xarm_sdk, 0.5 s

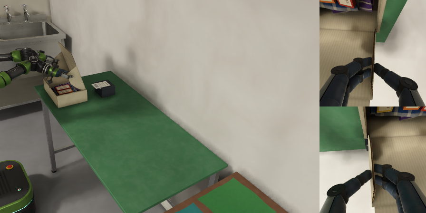R 591 -133 210, 89 3 -45, -4 100 -1, 0, tips 0 -9 144, 12 7 146, -12 5 145. L 594 133 210, 89 -4 -45, 6 100 2, 0, tips 0 8 144, 12 -7 146, -12 -6 146. Base. Camera -20 -1814 1071, 54 66 -52, 80 -59 9
right.set_servo_cartesian([591.2, -132.7, 209.8, -178.6, 63.2, -176.2])
right.set_gripper_position(0)
right.move_thumb(0.0, -8.5, 144.1)
right.move_index(11.5, 6.5, 145.7)
right.move_middle(-11.5, 5.1, 145.4)
left.set_servo_cartesian([593.9, 133.0, 209.5, 177.7, 63.2, 174.8])
left.set_gripper_position(0)
left.move_thumb(0.0, 7.7, 144.2)
left.move_index(11.5, -7.1, 146.2)
left.move_middle(-11.5, -6.0, 145.9)
base.move(0.0, 0.0, 0.0)

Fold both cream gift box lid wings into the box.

right.set_servo_cartesian([580.3, -132.0, 197.6, -176.9, 68.8, -174.4])
right.move_thumb(0.0, 8.6, 135.9)
right.move_index(11.5, -10.3, 136.8)
right.move_middle(-11.5, -4.9, 140.4)
left.set_servo_cartesian([583.2, 133.0, 197.5, 176.6, 68.9, 173.7])
left.set_gripper_position(4)
left.move_thumb(0.0, -11.2, 134.3)
left.move_index(11.5, 9.9, 138.2)
left.move_middle(-11.5, 7.2, 138.8)
base.move(0.0, 0.2, 0.0)
